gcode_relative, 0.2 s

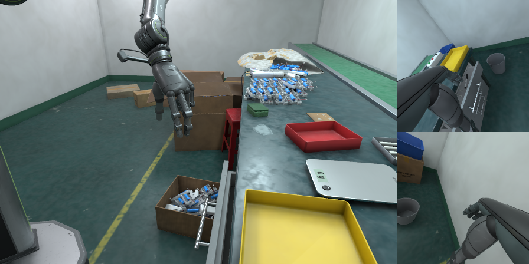R 728 -265 913, 0 0 -100, 100 0 0, 114, tips 18 -13 147, 25 124 148, 5 125 149, -15 125 145, -33 123 122. L 383 553 874, 0 0 -100, -100 0 0, 114, tips 18 13 147, 28 -124 148, 7 -124 149, -13 -48 86, -26 -45 86. Camera 969 246 1143, -75 51 -41, 57 82 -1

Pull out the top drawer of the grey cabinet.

T2 M100 (ring) 0.4 1.0 0.9
T2 M100 (little) 0.9 0.2 -3.0
